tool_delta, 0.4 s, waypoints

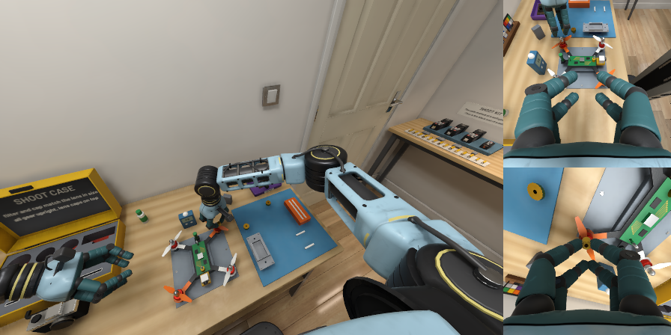R -133 558 334, -6 100 6, -64 1 -77, 7, tips 19 -13 131, 19 11 131, -19 7 131, -19 -4 131. L -318 468 143, 72 62 32, 41 0 -91, 26, tips 19 21 131, 19 -21 131, -19 -21 131, -19 21 131. Base. Camera 1456, 0 67 75, 100 0 0

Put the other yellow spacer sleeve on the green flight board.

R479589493496499457493t500506498i500491496m500491496r500510495 L500500500500500501499t500500500i500500500m500499500r500501500 B501500500
